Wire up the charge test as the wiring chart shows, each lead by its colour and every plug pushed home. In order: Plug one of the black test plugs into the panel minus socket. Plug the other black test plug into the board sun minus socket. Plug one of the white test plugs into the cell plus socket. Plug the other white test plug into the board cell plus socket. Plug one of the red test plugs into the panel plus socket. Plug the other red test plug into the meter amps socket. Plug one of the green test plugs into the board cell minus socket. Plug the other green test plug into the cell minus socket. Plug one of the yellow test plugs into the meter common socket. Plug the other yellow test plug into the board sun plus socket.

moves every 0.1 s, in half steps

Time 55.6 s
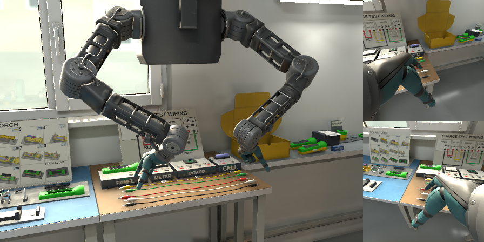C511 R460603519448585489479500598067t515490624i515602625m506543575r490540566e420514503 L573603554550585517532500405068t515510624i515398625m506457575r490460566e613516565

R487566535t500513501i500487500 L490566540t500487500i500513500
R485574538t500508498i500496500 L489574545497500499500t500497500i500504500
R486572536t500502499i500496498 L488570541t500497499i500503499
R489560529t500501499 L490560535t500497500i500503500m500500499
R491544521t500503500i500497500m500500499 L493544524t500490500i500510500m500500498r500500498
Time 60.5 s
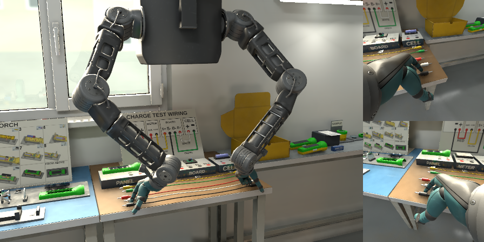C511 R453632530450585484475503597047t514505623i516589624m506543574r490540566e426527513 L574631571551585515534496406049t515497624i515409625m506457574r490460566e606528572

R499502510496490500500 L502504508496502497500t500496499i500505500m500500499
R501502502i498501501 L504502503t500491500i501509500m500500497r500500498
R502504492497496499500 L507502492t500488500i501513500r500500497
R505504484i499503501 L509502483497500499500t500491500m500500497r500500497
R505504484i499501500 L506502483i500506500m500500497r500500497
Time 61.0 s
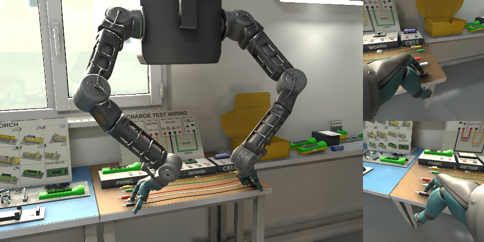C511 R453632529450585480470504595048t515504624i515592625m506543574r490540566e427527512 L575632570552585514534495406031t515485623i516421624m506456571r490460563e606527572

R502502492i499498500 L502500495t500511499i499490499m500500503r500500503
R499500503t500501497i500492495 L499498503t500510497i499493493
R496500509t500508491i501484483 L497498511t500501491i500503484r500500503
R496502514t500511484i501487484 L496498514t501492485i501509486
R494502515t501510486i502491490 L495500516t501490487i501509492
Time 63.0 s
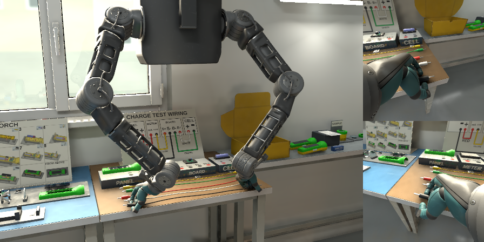C511 R450637532450585484470500595012t517528607i518568607m506543574r490540566e429530515 L575636574550585517534499406014t518474607i518434607m506457574r490460566e603530573

Rt500497500i500496501 Li500504501
Rt500498500i499501501 Li500504501
Rt500504498i500496499m500500499r500501499 Li500504501
Rt501510496i501492497m500500497r500500497 Li500504501
Rt501512495i501489496m500500497r500500497 Li500504501
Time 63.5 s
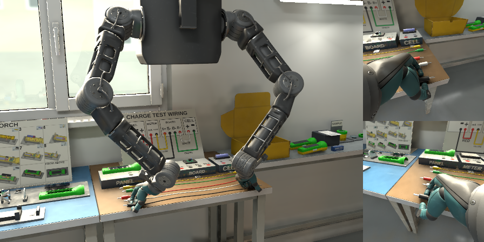C511 R450637532450585484470500595010t518528606i518563606m506543572r490541565e429530515 L575636575550585517534499406013t517476606i518439607m506457574r490460566e603530573

Rt501513495i501491497m500500497r500500497 Lt500495499i500503499m500500499r500500499
Rt501513495i501494499m500500497r500500497 Lt500490497i501506497m500500497r500500497
Rt501513495m500500497 Lt501486495i502510495m500500497
Rt501513494i501495499m500500497r500500497 Lt501487495i502509496m500500497r500500497
Rt501513494i501494498m500500497 Lt501487495i501507498m500500497r500500497
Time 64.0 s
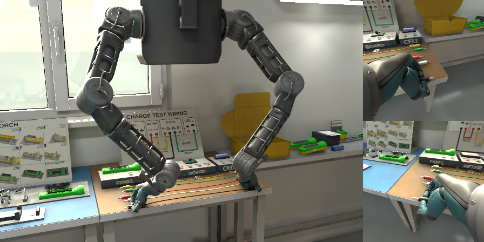C511 R451637531450585484470501595001t518534606i519557604m507543567r489541562e429530515 L575636573550585516533499406003t518470606i520446604m506457571r490459564e603530573

Ri501493498m500500497r500501497 Lt501487495i501507498m500500497
Rt501513494m500500497 Lm500500497r500500497
Ri501492497m500501498r501501497 Lt501489494i501508495m500500497r500500497
Lt501487493i500511494m500500497
R495502507t502519489i502487493m500501499r500501497 L501500513t502482489i500515490m500500497r500499497
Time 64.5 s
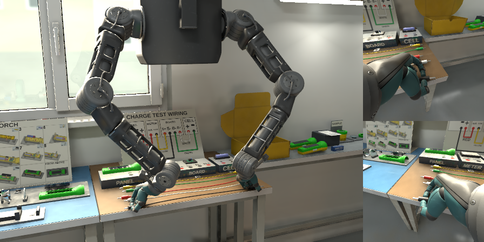C511 R451637531450585483470501595001t518534606i519556605m507544563r490542558e429530515 L575636573550585516534498406001t518467607i522445607m506457566r490459559e603530573

R495496507t502520488i503486493 L501494513t502480488i501517489m500499498
R495486507t502521487i502486492 L498484513m500499498r500499498
R498474508t503521487i502485491r500500499 L498474513m500499499r500499498
R500468504t503519489i503487492 L497468504t502482489i503516490m500499499
R503464498t502514492i501490495m500501499 L497466495t502487492i503512493m500499499r500499499
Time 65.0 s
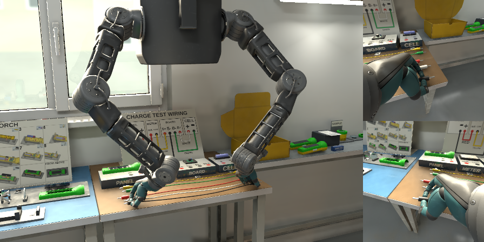C511 R450632532450585483470501595000t517536606i519556606m507545563r490543556e426528513 L575631575550585516534498406001t517466607i519446607m506455563r490458556e607528574

R504466500t502510495i501494498r500501499 L495466496t501491495i501508496r500499499
R505472504 L496472500
R504482503i501494497 L498482501
Ri501493496r500499500 L499492498i502509495
hold
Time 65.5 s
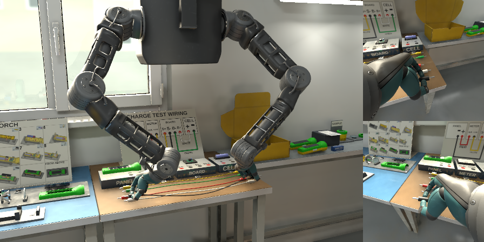C511 R452626532450585483470501595001t518535607i519557607m507546562r490544555e424525511 L574625574550585516534498406002t517466607i519445608m506455562r490457555e610525574

hold
hold
hold
R503492510503500494500 L491492508500502509500
R507482521506498485500 L481480515499502519500
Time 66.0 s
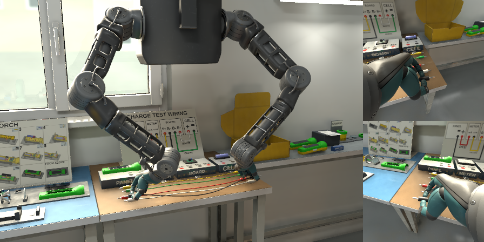C511 R452626533451586484470501595001t518535607i519557606m507546562r490543555e423525511 L573625574549586516533499406002t517466607i520445608m506455562r490457555e610525574

R510472531508498477500 L473470522498502529500
R513468536508500473500 L471466526498504533500
R515464540508500470500 L465462528497504536500
R514462542510500469500 L464462529498504538500
R515462544512500468500 L465462528498504538500
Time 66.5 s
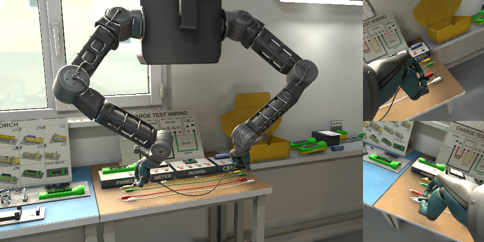C511 R456619542470595489469501595001t518535607i519557606m507546562r490543555e411519512 L565617580525596513530505405002t517466607i520445608m506455562r490457555e620519582

R515464544512498468500t501511494i501492496m500499501r500500501 L465464528498506538500
R515464544510498469500t500510495i500493497 L465464528496506539500
R514464542510500469500i501493497 L465464528496504539500
R514466542509500467500 L465464528498504538500r500500501
R514466542509500467500 L465466528498504538500
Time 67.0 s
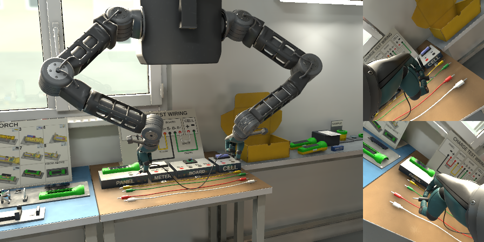C511 R461608555501600500469501595001t517535607i519557607m507545563r490543556e398514515 L553607588489599509522512403001t517466607i520445608m506455562r490457555e627513591

R514466542512498468500 L465466528498504538500
R515466544512498468500 L464468529498504538500
R516470546510498469500 L458478531496504539500
R519478551510500469500e477488515 L452490534496504539500
R524490560512500468500 L449502535498506538500
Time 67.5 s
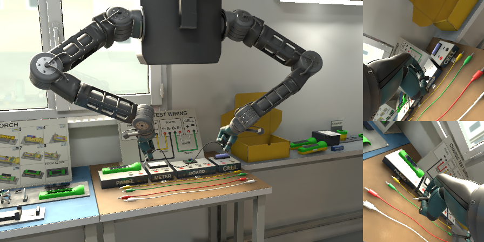C511 R467600568529595510468500595000t516535607i520557607m507545563r490543556e390509520 L541600596456590507513515402001t517466607i520445608m506455562r490457556e629511598

R530498561511500466500 L445508537498506538500
R530502566509498467500 L442510539496504539500
R531502568510498469500t502512494i501491495 L442512539496504539500
R533504567510500469500i501492496 L444512538498504538500
R532504565509500467500t502510495i500493497 L444512536497504536500e476532502
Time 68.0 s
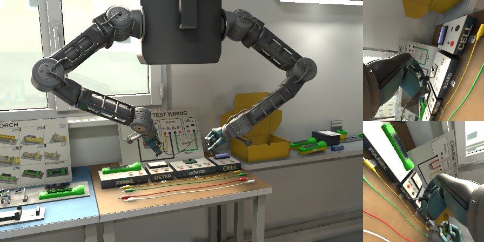C511 R476600585555582519467500594000t516536607i520557607m507545563r490543556e389514525 L525602606429570508503515401001t517466607i520445608m506455562r490457556e625518601

R530504566511500466500t503512493i501491495 L443512537495504537500
R530504566510498469500t502511494i501491496m500501499 L443514537496504539500
R529504560509500472500 L444518536497504536500
R525504553509500475500i501492497 L449526531499504531500
R520504539507500480500t502510495 L462536519499504519500
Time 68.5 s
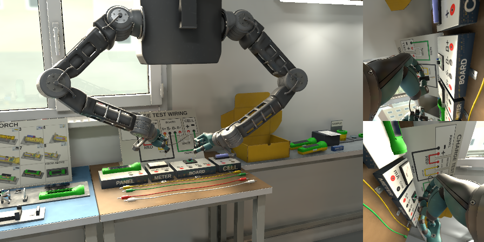C511 R484600602574562525467501594001t517536607i519557607m507546562r490543556e391521530 L510605615411544510495512401001t517466607i520445608m506455562r490457556e616528603

R516502532505500484500 L479546507498502508500
R513502523503500489500m500499501e512512505 L491540500
R509500516502498492500 L497528502
R505500509 L497516499
R501500506501500497500 L499510498
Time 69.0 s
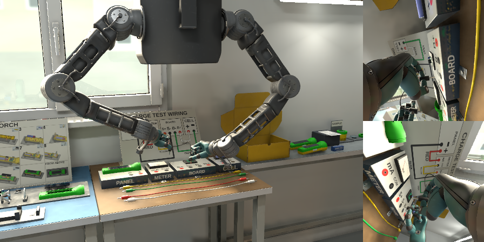C511 R487600607579554528466501594000t517535607i520557607m507545563r490543556e394524532 L507614616409541510494511401001t517466607i520445608m506455562r490457556e609533603

L498504501
R501500502
L500502500
hold
hold
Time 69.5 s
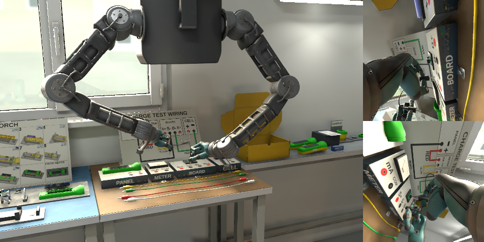C511 R487600608580553528467501594000t517535607i520557607m507545563r490543556e394524532 L506615616409541510494511401001t517466607i520445608m506455562r490457556e609534602

Lt502491496
hold
hold
hold
hold
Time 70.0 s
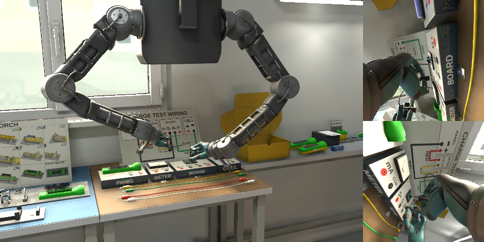C511 R487600608580553528467501594000t517535607i520557607m507545563r490543556e394524532 L506615616409541510494511401002t518467607i520445608m506455562r490457556e609534602

hold
hold
L500504500503500496500
L497510499503500494500
L497510499
L497506499503500496500
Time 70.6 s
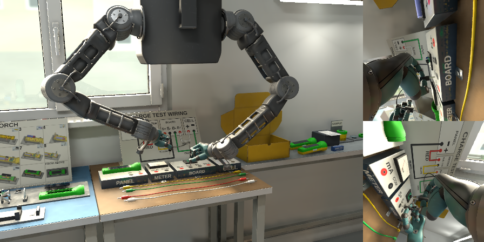C511 R487600608580553528467501594000t517535607i520557607m507545563r490543556e394524532 L506616616410543511494512401002t518467607i520445608m506455562r490457556e608534602

hold
L500502500
hold
hold
hold
L500500500498500501500
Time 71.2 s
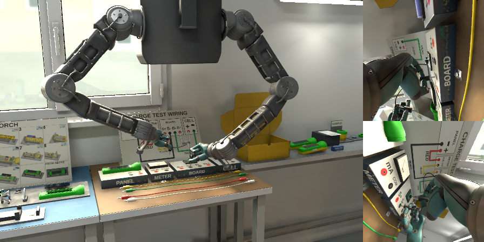C511 R487600608580553528467501594000t517535607i520557607m507545563r490543556e394524532 L506617616411544511495514401002t518467607i520445608m506455562r490457556e608535602

L502500499497500502500
L502502499
L502504499499500503500
L500504500
L500504500
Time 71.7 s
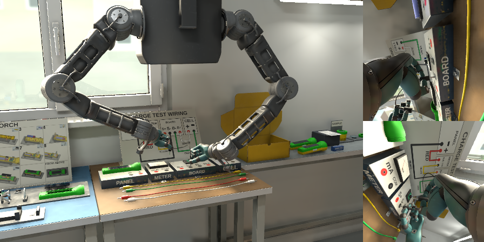C511 R487600608580553528467501594000t517535607i520557607m507545563r490543556e394524532 L506617616410543510494512401002t518467607i520445608m506455562r490457556e607535602

L498504501
L500506500
L500506500
L500506500
L500506500
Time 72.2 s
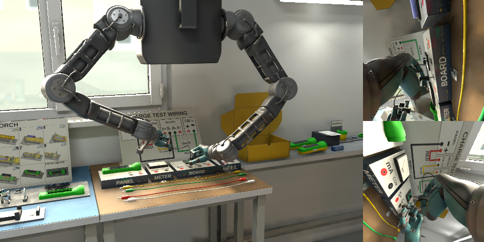C511 R487600608580553528467501594000t517535607i520557607m507545563r490543556e394524532 L506619616410542510494512401002t518467607i520445608m506455562r490457556e607535602

L500506500
L500506500t502489494i502511493
Lt502487493i502513492
Lt503485492i503514491
Lt503483491i503515490
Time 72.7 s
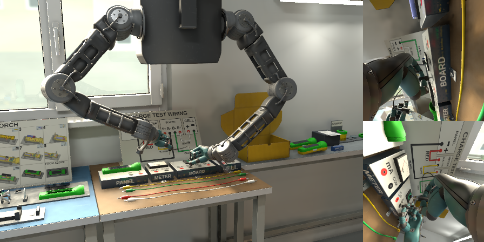C511 R487600608580553528467501594000t517535607i520557607m507545563r490543556e394524532 L506619616410543510494512401001t517466607i519445607m506455562r490457556e606536602

Lt504482489i504517488
Lt504481489i504518488
L501506497502500499500
L501510497503500498500
L503514496506500499500
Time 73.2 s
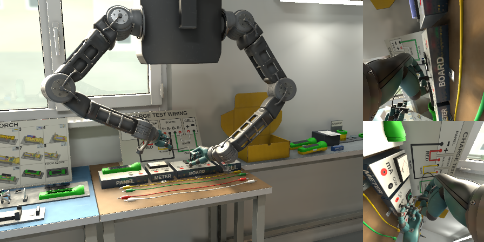C511 R487600608580553528467501594000t517535607i520557607m507545563r490543556e394524532 L506620616410543511494514401001t517466607i519446607m506455562r490457556e605536602

L503514496509500504500
L502512495510500501500
L500512496510500494500
L498512497503500489500
L497512499494500490500
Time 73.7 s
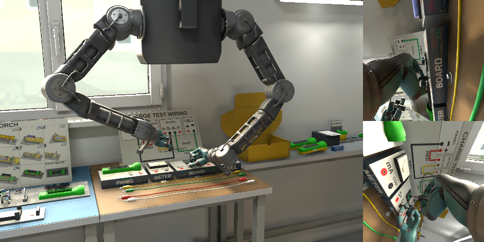C511 R487600608580553528467501594000t517535607i520557607m507545563r490543556e394524532 L506621615411544514495521402000t516465606i519445607m506455562r490457556e603537600

L498512501487500493500t504481488
L501512502486500503500
L503512501491500509500
L504510500501500513500
R499500498 L503508496505500509500
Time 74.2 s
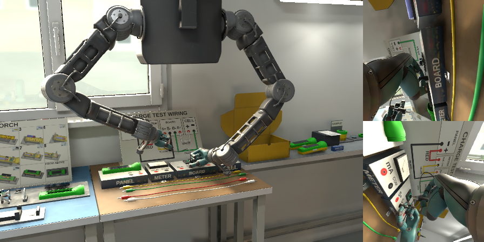C511 R487600608580553528467501594000t517535607i520557607m507545563r490543556e394524532 L506622616410542511494514401000t516465606i519445607m506455562r490457556e604537601

L501508497504498500500
L500508496503498494500
hold
hold
hold
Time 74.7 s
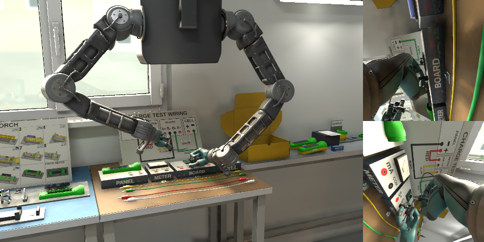C511 R487600608580553528467501594000t517535607i520557607m507545563r490543556e394524532 L506622615410543512495517402000t515465606i519445607m506455562r490457556e603537601

L499506498
L500506500497500499500t504486492i503513492m500501503r500501502
Lt502497497i500500498m500502507r500501505
R497500499 L503504501t502506501i499490500m500503508r501503507
R485502497502498499500 L512494500t502507500i499489501m500500508r500502507
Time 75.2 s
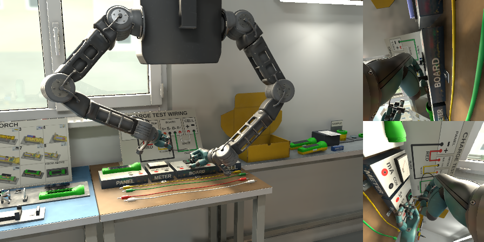C511 R487600608580553528467501594000t517535607i520557607m507545563r490543556e394524532 L506622615411544512495516401002t516466605i518441606m506457569r490459561e604537601

R468504493504494500500 L523480501497500499500t502508501i499490501m500500505r500501505
R451506486504490500500 L536460494491500496500i499496501m500499503
R440508479506488499500 L539442487486498492500t500501500i499500500
R430510477508486498500 L528422480486492492500i500501500
R425512476508484498500 L505410472486484492500
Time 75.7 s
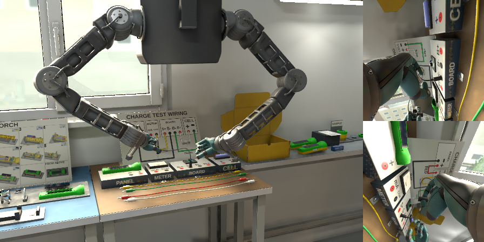C511 R474602604578551537459497591000t517535607i520557607m507545563r490543556e387518533 L514611613413549506498508400014t518473606i517433608m506456574r490460566e616527603

R421512478508484498500 L471416468490478494500
R420512476506484499500t501512494i500491496 L442434470494476497500
R420510476506484499500t501511494i500492496 L413466480495480498500
R422512475508484498500 L396492490497486499500
R423514477509486500500 L385504495497490499500e435560470
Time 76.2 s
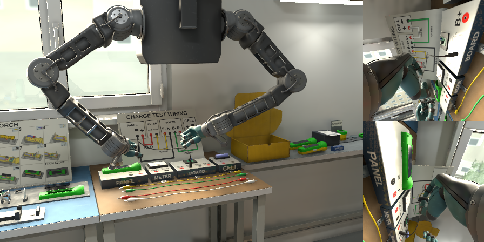C511 R451605597571546553445491583000t517536607i518557607m507545563r490543556e382511533 L495598606416552487516501401013t518473606i517433608m506456574r490460566e616527603

R429516480506486499500 L388508496499490498500
R451526486504488500500 L394508495499490498500
R474538494 L401506496497490499500
R494540501502498499500 L418504497497492499500
R500536504 L435504498499494498500
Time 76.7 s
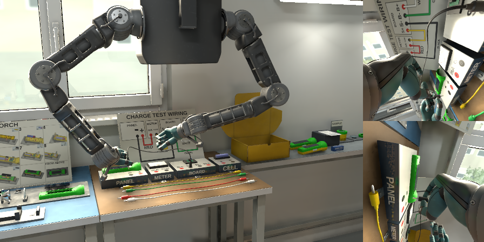C511 R441612596568544559439489579000t517536607i518557607m507545563r490543556e383513533 L469599604418553479524499403013t518473606i517433608m506456574r490460566e598541599

R504528503 L455502498499496498500
R504518500 L472502499
R503512501 L486502499500498500500
R503508501 L491502500
L496500500
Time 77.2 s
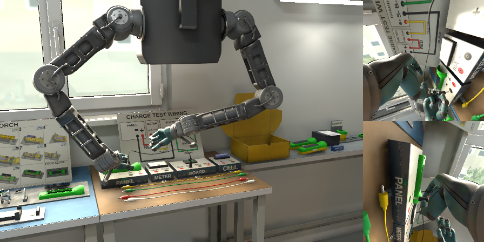C511 R442616596568544559439489579000t517536607i518557607m507545563r490543556e386517534 L463600604418553477526499403013t518473606i517433608m506456574r490460566e591544599

hold
L500500500
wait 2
R502502499504500503500
R503504498511500503500
R508504498515500503500 L500500500
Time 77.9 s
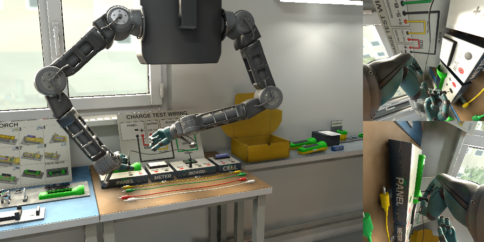C511 R443617595567542561440484578000t517536607i518557607m507545563r490543556e387518533 L463600604418553477526499403013t518473606i517433608m506456574r490460566e591544599

R510504497515500503500
R508504498513500502500
R503504498
R500504500
R498504501
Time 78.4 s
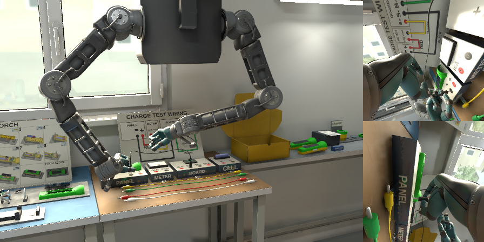C511 R444618595567539564440478577000t517536607i518557607m507545563r490543556e390522534 L463600604418553477526499403013t518473606i517433608m506456574r490460566e591544599

R500504500
R500506500
R500506500
R500506500
R500506500
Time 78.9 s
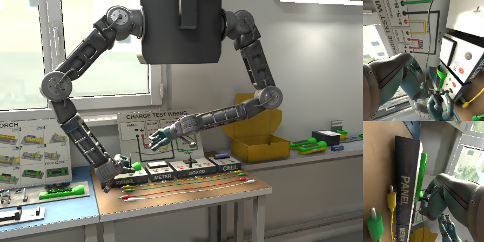C511 R444619595567538564440478577000t517536607i518557607m507545563r490543556e391523534 L463600604418553477526499403013t518473606i517433608m506456574r490460566e591544599

R500506500
R502506499t503512494i502490495
Rt503514492i502488493
Rt504516490i503487492
Rt503518489i502485491
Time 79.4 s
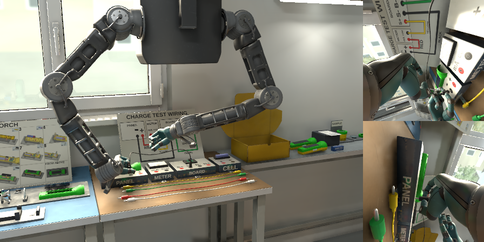C511 R444620595567539564440478577000t516537606i519557607m507545563r490543556e392524534 L463600604418553477526499403013t518473606i517433608m506456574r490460566e591544599

Rt503519488i501484490
Rt504520488i504483490
hold
hold
Rt504517490i503486492
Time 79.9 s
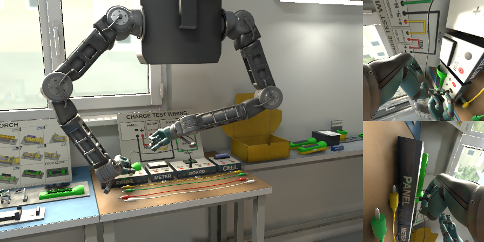C511 R444620595567539564440478577000t516537606i519557606m507545563r490543556e392524534 L463600604418553477526499403013t518473606i517433608m506456574r490460566e591544599

Rt505519488i504483490
R503504501498500505500
R504510503497500511500
R503514501502500508500 L500500500
R502512499509500504500
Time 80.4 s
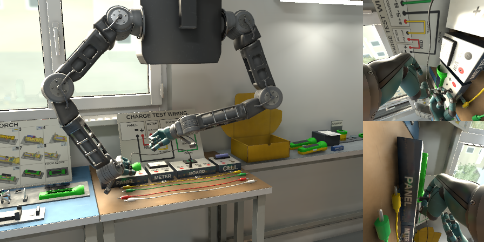C511 R444621595565541564441474576000t515537606i519557606m507545563r490543556e393524534 L463600604418553477526499403013t518473606i517433608m506456574r490460566e591544599

R503510496508500507500
R504510500501500511500e516508491
R504510503493500508500e506500490
R504510503486500503500e494494494
R502510503488500495500
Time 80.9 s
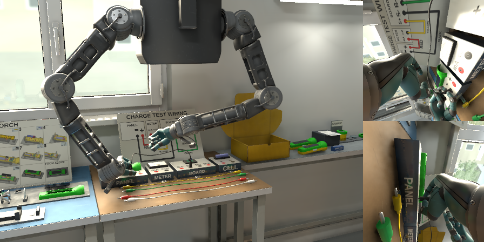C511 R444622596562547563442474577000t514538605i519557606m507545563r490543556e394524532 L463600604418553477526499403013t518473606i517433608m506456574r490460566e591544599

R498510501493500488500
R497512499502500487500
R498512497509500491500
R501512497508500498500
R504508500503500505500
